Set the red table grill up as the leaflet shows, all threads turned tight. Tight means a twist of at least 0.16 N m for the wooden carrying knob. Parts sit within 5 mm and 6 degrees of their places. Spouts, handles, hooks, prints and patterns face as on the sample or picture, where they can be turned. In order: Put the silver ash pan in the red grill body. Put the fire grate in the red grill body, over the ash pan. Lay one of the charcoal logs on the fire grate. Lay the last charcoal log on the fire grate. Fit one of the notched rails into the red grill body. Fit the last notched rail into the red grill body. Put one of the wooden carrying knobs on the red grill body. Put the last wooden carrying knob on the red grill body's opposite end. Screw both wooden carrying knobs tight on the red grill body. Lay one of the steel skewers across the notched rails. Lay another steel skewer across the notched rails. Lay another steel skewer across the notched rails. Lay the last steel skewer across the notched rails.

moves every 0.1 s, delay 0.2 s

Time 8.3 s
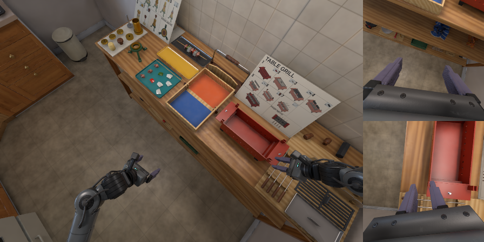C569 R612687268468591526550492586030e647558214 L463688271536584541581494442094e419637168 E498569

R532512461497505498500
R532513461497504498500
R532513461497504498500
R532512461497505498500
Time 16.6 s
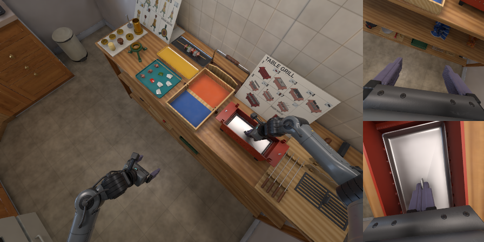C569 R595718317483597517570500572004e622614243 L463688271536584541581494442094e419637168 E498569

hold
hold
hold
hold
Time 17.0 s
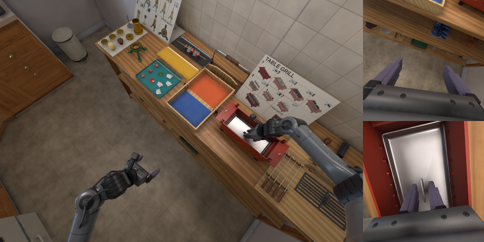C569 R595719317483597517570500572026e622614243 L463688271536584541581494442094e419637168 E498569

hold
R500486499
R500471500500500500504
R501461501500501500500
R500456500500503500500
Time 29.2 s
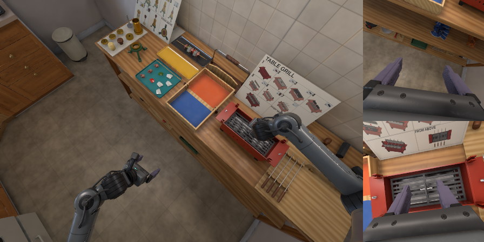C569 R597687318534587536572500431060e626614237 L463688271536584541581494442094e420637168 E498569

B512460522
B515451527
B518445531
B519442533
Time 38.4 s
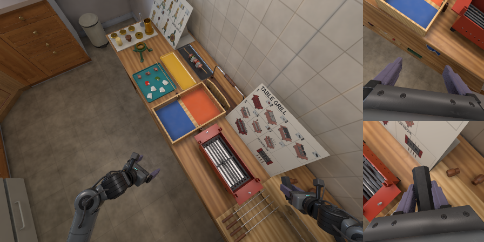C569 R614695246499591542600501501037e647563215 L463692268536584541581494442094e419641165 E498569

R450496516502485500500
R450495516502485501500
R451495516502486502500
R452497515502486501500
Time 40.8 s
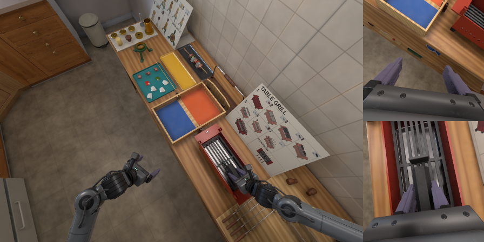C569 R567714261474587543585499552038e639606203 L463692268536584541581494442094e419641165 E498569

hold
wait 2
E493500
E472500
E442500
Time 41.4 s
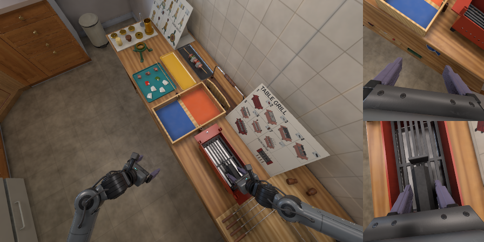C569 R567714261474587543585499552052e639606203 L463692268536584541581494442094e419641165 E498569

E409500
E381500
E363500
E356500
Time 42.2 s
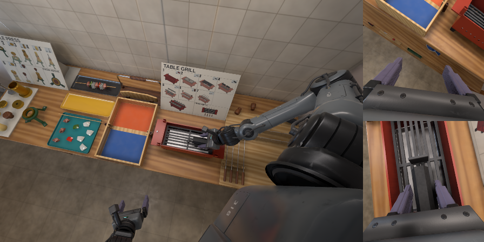C568 R527713305451587511521499598052e618604317 L450690235495584554598494518094e494640131 E443569

hold
hold
hold
hold
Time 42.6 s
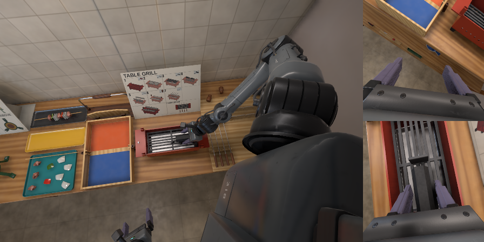C568 R503712307450587494486499599052e584604350 L454690216477584550586494551094e531639134 E431569

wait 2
R500486500
R500471500499500499508
R501460501499500497500
R502456501499501495500
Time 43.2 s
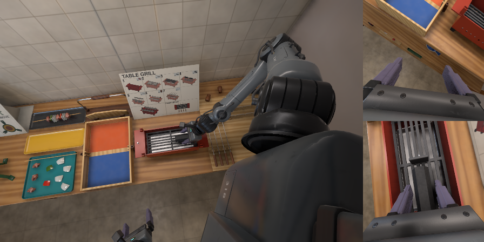C568 R502708307451587493485500599052e582598354 L454690215476584549585494552094e532639134 E431569

R509465506500502492500
R519479513500502491500
R531494521499502491500
R540504528499502490500
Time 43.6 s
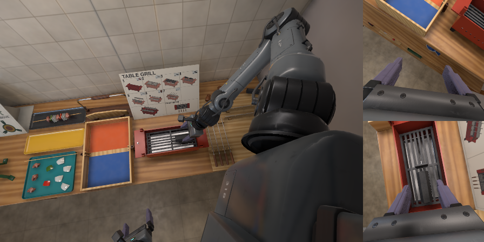C568 R505692309459591493487502599060e579582361 L454690215476584549585494552094e532639134 E431569

R544508531499502489500
R545509531499502489500
R545509531500502489500
R545509531500502489500
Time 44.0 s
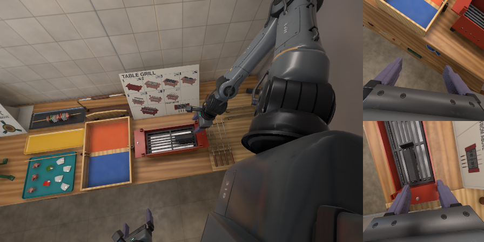C568 R523693322473596493491505599060e576566363 L454690215476584549585494552094e532639134 E431569

R545508531500502490500
R545508531500502490500
R545508531500502489500
R544508531500502489500
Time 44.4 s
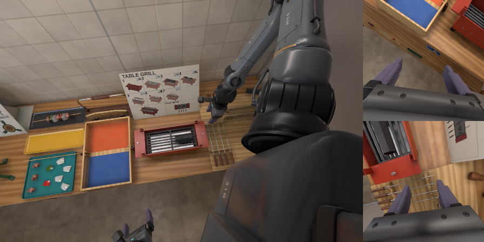C568 R543697336489599493495506600060e574558364 L454690215476584549585494552094e532639134 E431569

R544508531500502489500
R545507531500502489500
R545507532501503490500
R545507532501503490500
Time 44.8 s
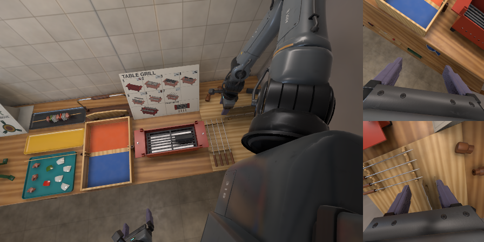C568 R563700350505600493499507600060e573557364 L454690215476584549585494552094e532639134 E431569

R545507531501502489500
R544507531501502489500
R544507530501502490500
R544507531502502490500
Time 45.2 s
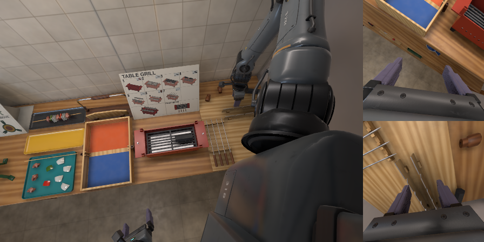C568 R583704364521598494504505600060e575561364 L454690215476584549585494552094e532639134 E431569

R545507531502502489500
R544507531501502489500
R544507531501502489500
R541506530501502490500
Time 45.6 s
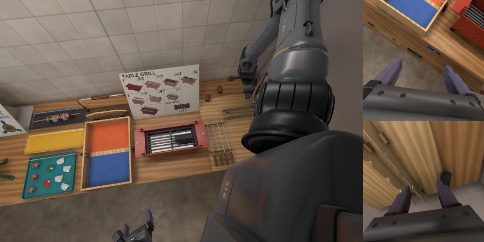C568 R603707378536593494508503600060e578570362 L454690215476584549585494552094e532639134 E431569

R533505524501501492500
R524503516501501494500
R512502508
hold
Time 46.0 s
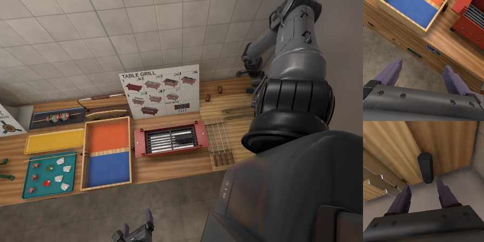C568 R620709389548587494512500599060e582582360 L454690215476584549585494552094e532639134 E431569

hold
hold
hold
hold
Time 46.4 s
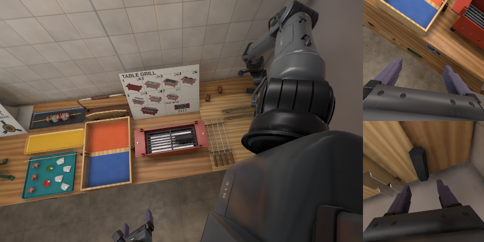C568 R622709391549587494512500599060e582583359 L454690215476584549585494552094e532639134 E431569

R500511501
R500522501
R500527499
R500526500500499499500
R500521500
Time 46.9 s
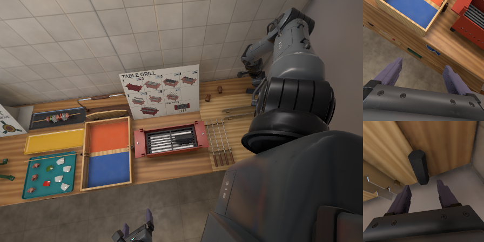C568 R622716391549587494512500599060e582593356 L454690215476584549585494552094e532639134 E431569

R499516500
R501513501
R500512500500500500460
R499508499500500500460
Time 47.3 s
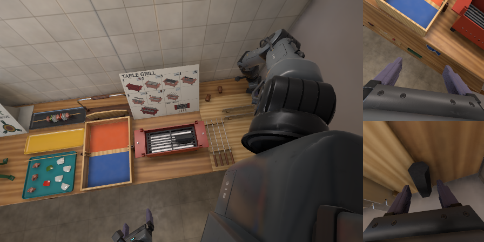C568 R622725391550586494511500599060e580604352 L454690215476584549585494552094e532639134 E431569

R500503500501500500460
hold
hold
R500500500500500500460
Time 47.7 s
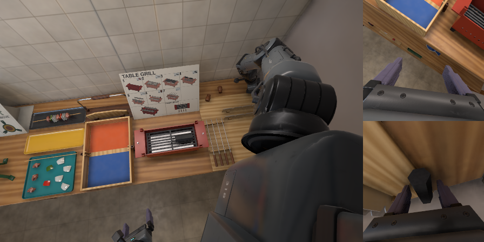C568 R622727391550586495511499599052e579607351 L454690215476584549585494552094e532639134 E431569

R500500500500500500490
R500500500500500500490
R500500500500500500490
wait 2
R500487500501503501500
R499473500503506502500
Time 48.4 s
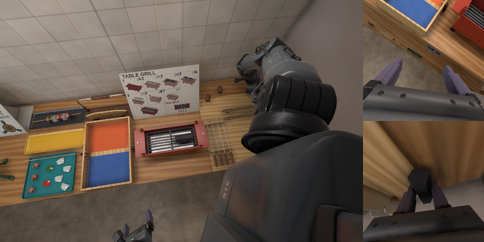C568 R622727391550586495511499599037e579607351 L454690215476584549585494552094e532639134 E431569

R497465501505510503500
R490466496506513505500
R479474488506515506500
R470482482505516505500
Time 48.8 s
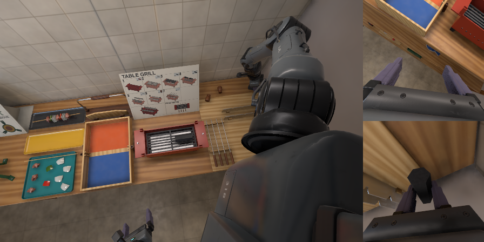C568 R620714390545589495525493597037e583586358 L454690215476584549585494552094e532639134 E431569

R464487477505516505500
R462489477505516505500
R462490478505517505500
R462490478505517505500
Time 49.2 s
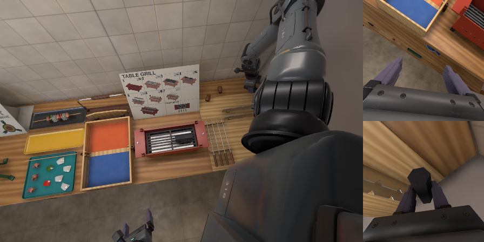C568 R604707381536593493549488587037e578571362 L454690215476584549585494552094e532639134 E431569

R462489478505516505500
R462489478505516505500
R462490478504517505500
R462490478503517504500
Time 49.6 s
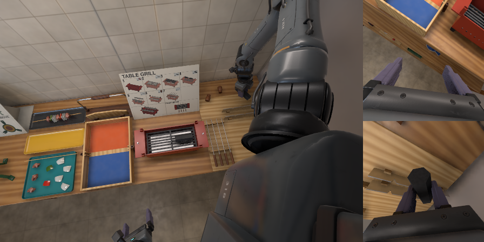C568 R587703371527596492570486570037e574561364 L454690215476584549585494552094e532639134 E431569

R461489478503517504500
R461490477502517505500
R462490478502517505500
R462489478502517505500
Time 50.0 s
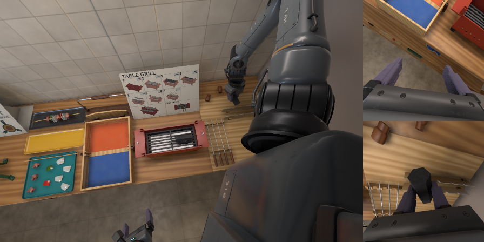C568 R570698361518598491587489549037e572556364 L454690215476584549585494552094e532639134 E431569

R461489478502517505500
R462490478501517504500
R462490478500517504500
R461489478501517505500
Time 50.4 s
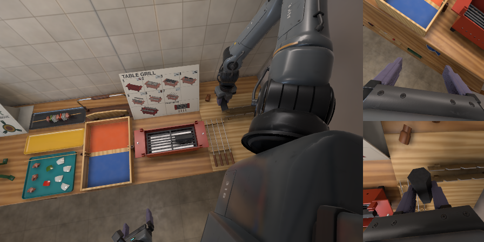C568 R553693351509599490597494524037e572553364 L454690215476584549585494552094e532639134 E431569

R462489478501517505500
R461489477500517505500
R461489477499517504500
R462489478498517504500
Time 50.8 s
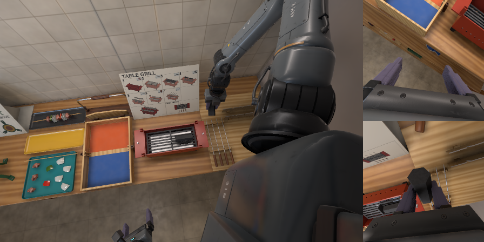C568 R535689341498600491600501498037e573555364 L454690215476584549585494552094e532639134 E431569

R462489478498517504500
R461489478499517505500
R461489477498517505500
R462489478497517504500
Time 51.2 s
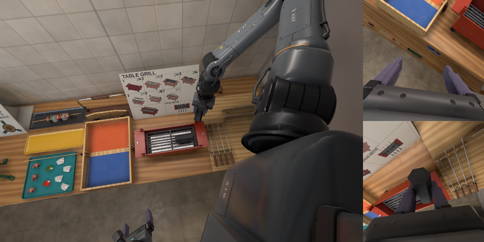C568 R518684331489599490595508471037e575564364 L454690215476584549585494552094e532639134 E431569

R461489478497517504500
R461489478498517505500
R462489478498517505500
R462489478497517505500
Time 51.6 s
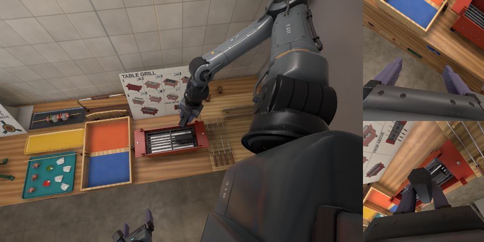C568 R501679321480597490584512447037e574582362 L454690215476584549585494552094e532639134 E431569

R461489478496516504500
R462489478495516504500
R463491479495516505500
R466494481495516505500
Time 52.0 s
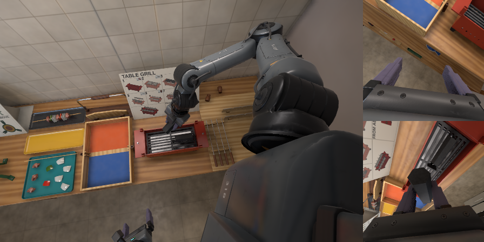C568 R483674311470595491567514427037e566602358 L454690215476584549585494552094e532639134 E431569

R471501483494516504500e481522490
R477509486494516504500
R484519491494515505500
R490528494493514505500
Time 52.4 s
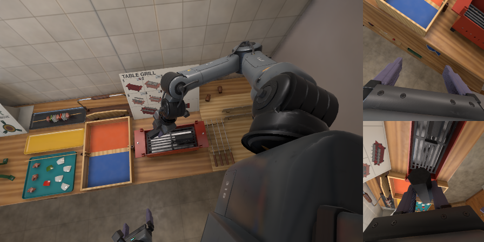C568 R470674304462592491545511412037e557613352 L454690215476584549585494552094e532639134 E431569

R495536497492515505500
R498539500493515505500
R500534501495512504500
R501525502496509504500
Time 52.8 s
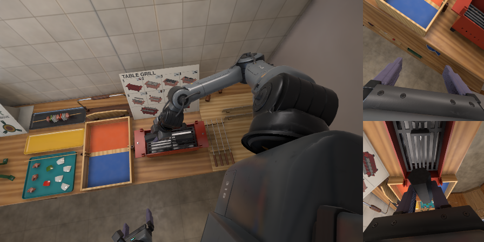C568 R467689302454588491524502403037e566619346 L454690215476584549585494552094e532639134 E431569

R501514502498505502500
hold
hold
hold
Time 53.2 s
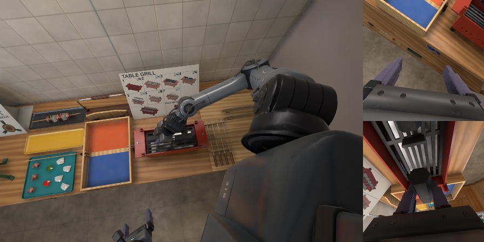C568 R467696302450586492515499401037e570621344 L454690215476584549585494552094e532639134 E431569

R500509500
R500519500
R501524500
R501525501
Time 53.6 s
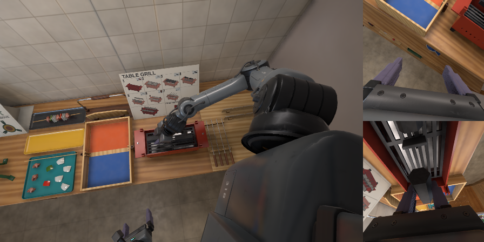C568 R467701302451587492515499401037e570623342 L454690215476584549585494552094e532639134 E431569

R500521500
R500515499
R500511500
R500509501500500500515
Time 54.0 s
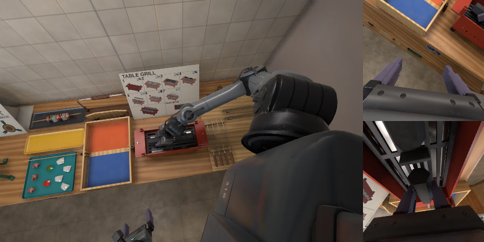C568 R467710302451587492515499401037e570626339 L454690215476584549585494552094e532639134 E431569

R500505500
hold
hold
hold
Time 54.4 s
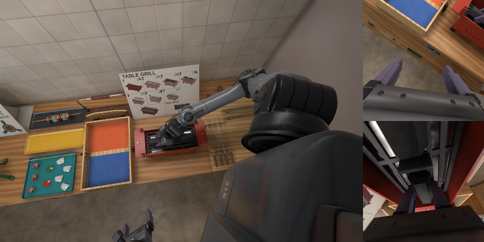C568 R467712302450586492515499401052e569627338 L454690215476584549585494552094e532639134 E431569

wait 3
R500486500
R501471500500500500474
R501461501501500498500
R502457501501500495500e491488515
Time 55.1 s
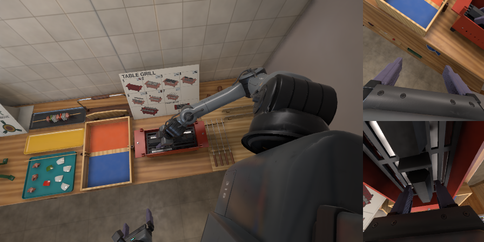C568 R467708302450586492515499401052e570625340 L454690215476584549585494552094e532639134 E431569

R509464504501500493500e489487515
R519475509501500491500
R533489514501500490500
R543500520502500490500
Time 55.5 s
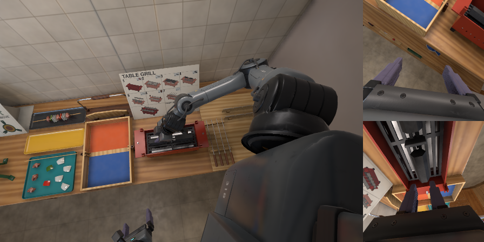C568 R470692303457590493515500401026e567619347 L454690215476584549585494552094e532639134 E431569

R549504522501500490500
R550504521501500491500
R550504521502500490500
R549503521502500490500
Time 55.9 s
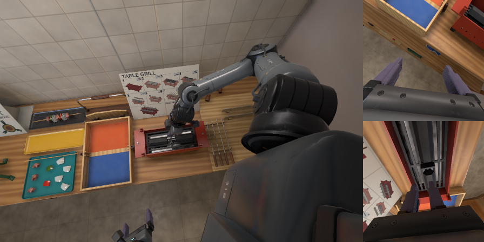C568 R490691312471596495515500401026e575604354 L454690215476584549585494552094e532639134 E431569

R549503522501500490500
R550504522501500490500
R549504522502500491500
R549503521502499491500
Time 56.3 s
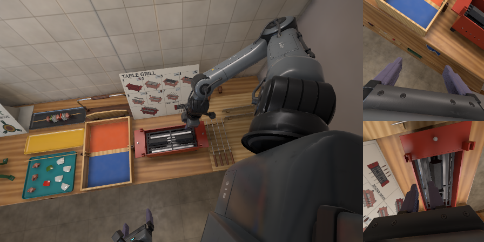C568 R512692322486599498515500401026e579585360 L454690215476584549585494552094e532639134 E431569

R550503521501499490500
R549503522501500490500
R549503522501500490500
R549502521502500490500
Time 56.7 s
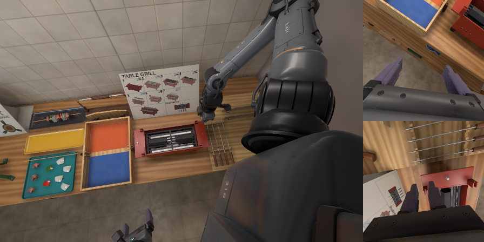C568 R534694331500600500516500401026e575567364 L454690215476584549585494552094e532639134 E431569

R550502521502500491500
R550503522501500491500
R550503522501500490500
R549502521502500490500
